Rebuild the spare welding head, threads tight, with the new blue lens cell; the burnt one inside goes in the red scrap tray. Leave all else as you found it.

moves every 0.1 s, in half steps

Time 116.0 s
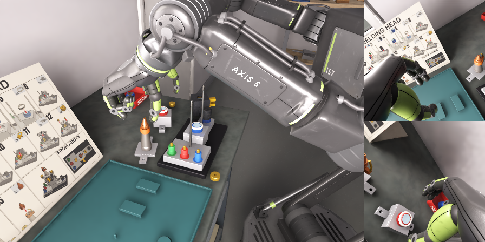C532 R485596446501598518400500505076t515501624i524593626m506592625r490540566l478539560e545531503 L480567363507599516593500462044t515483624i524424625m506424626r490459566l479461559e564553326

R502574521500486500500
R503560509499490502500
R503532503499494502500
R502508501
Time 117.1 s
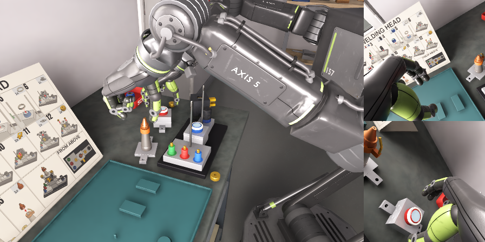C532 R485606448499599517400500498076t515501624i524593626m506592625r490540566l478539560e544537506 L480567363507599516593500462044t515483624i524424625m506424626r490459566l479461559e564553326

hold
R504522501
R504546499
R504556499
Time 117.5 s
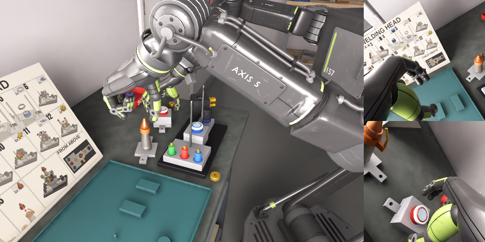C532 R485613448499599517400500498076t515501624i524593626m506592625r490540566l478539560e544539506 L480567363507599516593500462044t515483624i524424625m506424626r490459566l479461559e564553326

R502546501t500507500i500496500m500494500
R501528503t500513500i500490500m500488500
R502510501i500490500m500488500
Rt500511500i500490500m500488500
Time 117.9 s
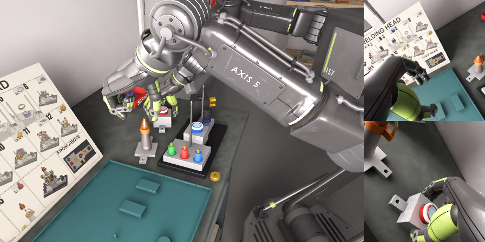C532 R485618448499599517400500498057t515511624i524584626m506583626r490540566l478539560e543543505 L480567363507599516593500462044t515483624i524424625m506424626r490459566l479461559e564553326

Rt500499500i500489500m500500499
Rt501511499i500496499m500494498r500500499
Rt503537492i499486498m500483495r500500497l501500498
Rt506558477i497475494m499473491
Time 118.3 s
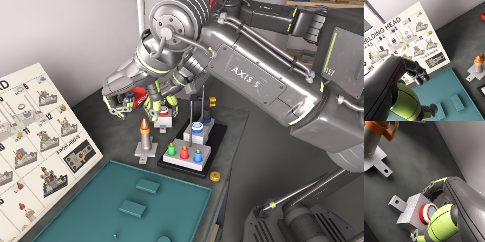C532 R485618448500599517400500498054t515512624i524581625m506581625r490540565l479539559e543543505 L480567363507599516593500462044t515483624i524424625m506424626r490459566l479461559e564553326

Rt508562471i497470492m499470489r500500497l501500497
Rt508562470i497467491m499466488r500500497l501500497
Ri498466491r500500497
R502496501r500500497l500500498
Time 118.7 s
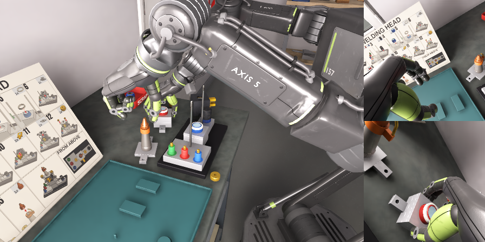C532 R485618448500599517400500498053t515513625i524581625m507581625r490540561l479539556e543543505 L480567363507599516593500462044t515483624i524424625m506424626r490459566l479461559e564553326

R502484501t507559472i497468492m499468489r500500497l500500498
R502468501t506555477i497472494m498471491l500500498
R503444499500504500500t505549482i497476495m498474492r500501497l500501498
R503424497500508500500t504543486i498479496m498477494l500501498
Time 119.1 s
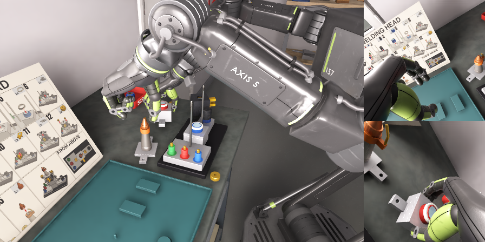C532 R486611448500599517400500500053t515513625i524581626m506582625r491540558l479540553e544540506 L480567363507599516593500462044t515483624i524424625m506424626r490459566l479461559e564553326

R506408494500512500500t503539489i498480497m499479495
R509398490500514500500t503537490i498482497m499480495r499501499l500501499
R513398485500514500500t502535491l500501499
R517400478500514500500t503538490i499481497m500479495r499501499
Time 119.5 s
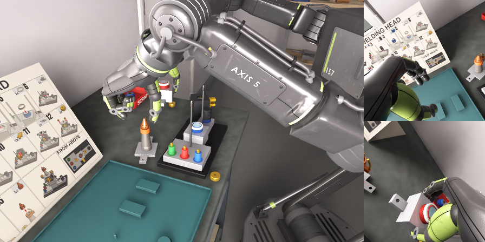C532 R488590445502599517401500510054t516513625i523582626m506582626r490541557l478541552e545531504 L480567363507599516593500462044t515483624i524424625m506424626r490459566l479461559e564553326

R524404470500514500500t503544486i499477496m500476493r500501499l500501499e505450466
R533410462500516500500t504551481i498474494m500473491r500502499e505448458
R541420450502516501500t505553479i497473494m499471490
R548432442502514501500
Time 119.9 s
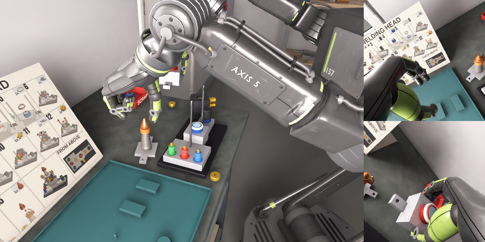C532 R495573436503599517402500522053t515513625i523581625m507581625r490543556l478542551e546520496 L480567363507599516593500462044t515483624i524424625m506424626r490459566l479461559e564553326

R554448435501514498500i498473494
R560464431501514498500
R562478425500514500500t504551480i498474494m499473491
R560492431500514500500t504549482i498475495m499474492
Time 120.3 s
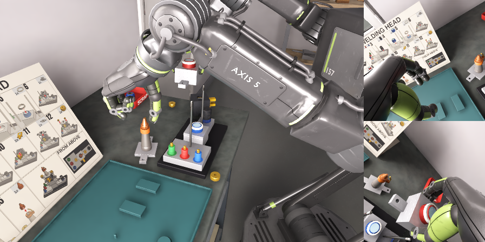C532 R507567421505599516405500532053t515513625i524581625m506581625r490543556l478542551e547514482 L480567363507599516593500462044t515483624i524424625m506424626r490459566l479461559e564553326

R545512449500512500500t503547484i498477496m499475493
R526526471500508500500t503545485
R511520491i498478496m499476493
R504506501t503544486
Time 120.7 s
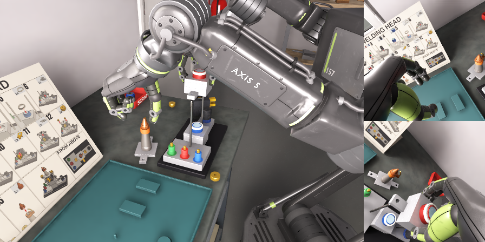C532 R512571415506598516407500536053t515513625i524582626m506581626r490543556l478542551e546515474 L480567363507599516593500462044t515483624i524424625m506424626r490459566l479461559e564553326

Rt503543486
hold
hold
Rt503544486m500476493
hold
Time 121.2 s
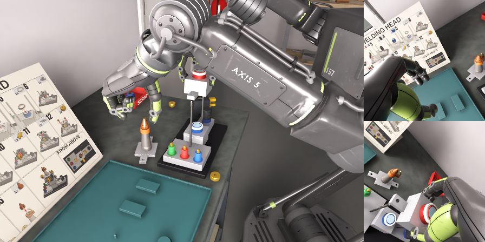C532 R512571415506599516407500536053t515513625i524581626m506581626r490543556l478542551e546515474 L480567363507599516593500462044t515483624i524424625m506424626r490459566l479461559e564553326

Rt503545485i498477496
hold
hold
R501500503505502497500
R499504502510502495500
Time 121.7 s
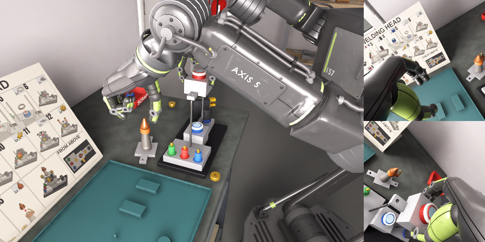C532 R512572415508598518407500537053t515513625i524581626m506581626r490543556l478542551e546515473 L480567363507599516593500462044t515483624i524424625m506424626r490459566l479461559e564553326

R500506500
R502506501
R503504503
R503504503
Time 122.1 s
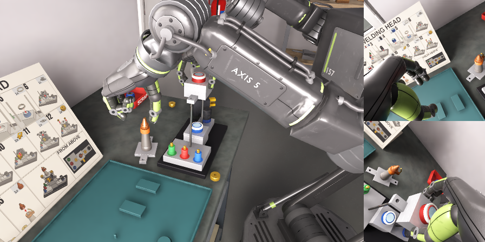C532 R512574415509598520407501537053t515513625i524581626m506581626r490543556l478542551e545516471 L480567363507599516593500462044t515483624i524424625m506424626r490459566l479461559e564553326

R501506503
R501506503
hold
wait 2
R502498501
